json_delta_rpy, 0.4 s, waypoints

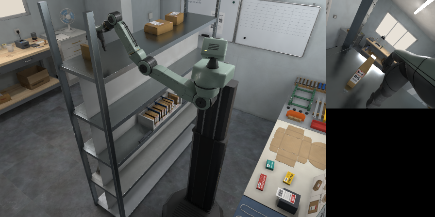R 146 -795 859, 0 -24 -97, 8 -97 24, 99, tips 20 -20 145, 27 50 77, 5 147 146, -13 45 71. Base. Camera 1168 442 1440, -67 -45 -58, -56 83 1

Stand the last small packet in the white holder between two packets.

{"arm": {"position": {"x": 11.3, "y": -7.1, "z": -8.9}, "rotation": {"roll": -0.4, "pitch": 0.0, "yaw": 0.1}, "grip": 0.85, "thumb": {"thumb_x": 0.0, "thumb_y": 0.4, "thumb_z": 0.6}, "index": {"index_x": -0.4, "index_y": -0.8, "index_z": 0.5}, "middle": {"middle_x": 0.0, "middle_y": 0.2, "middle_z": 0.0}, "ring": {"ring_x": 0.0, "ring_y": 0.4, "ring_z": 0.6}}, "base": {"forward": 0.8, "left": 0.0, "turn_left": 0.0}}
